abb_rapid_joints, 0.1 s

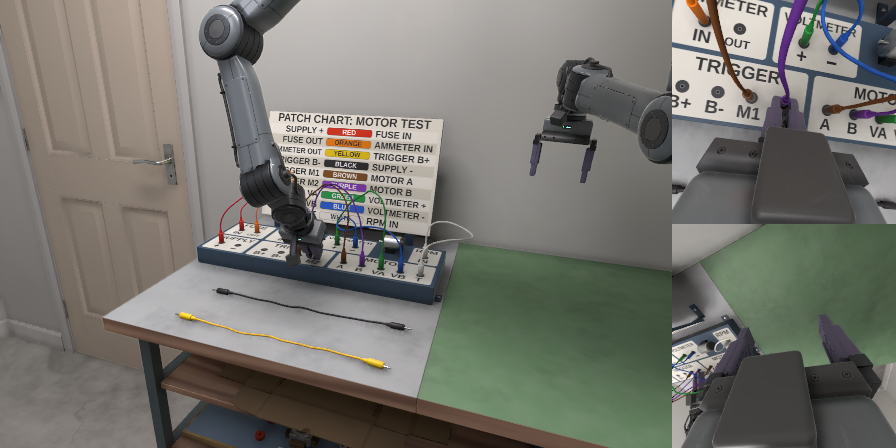R joints -2 4 -31 108 13 -103 18, 369 -78 1122, 1 2 -100, 1 -100 -2, 94. L joints -28 50 -75 81 59 -16 67, 64 390 927, 62 13 -77, 20 -98 -1, 11. Torso joints 770. Base. Camera -732 -156 1353, 80 49 -34, 52 -85 1
T_ROB_R: MoveAbsJ [-2.1,3.6,-30.6,107.7,12.6,-103.5,17.7], vmax, fine, tool0;
T_ROB_R: g_MoveTo 94.0;
T_ROB_L: MoveAbsJ [-28.4,49.8,-74.6,81.2,59.2,-16.0,67.4], vmax, fine, tool0;
T_ROB_L: g_MoveTo 11.4;
Set_torso [770.2];
Set_base [0.0,0.0,0.0];

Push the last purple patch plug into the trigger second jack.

T_ROB_R: MoveAbsJ [-2.1,3.6,-30.6,107.6,12.6,-103.4,17.7], vmax, fine, tool0;
T_ROB_L: g_MoveTo 22.4;
Set_base [0.0,0.1,0.0];
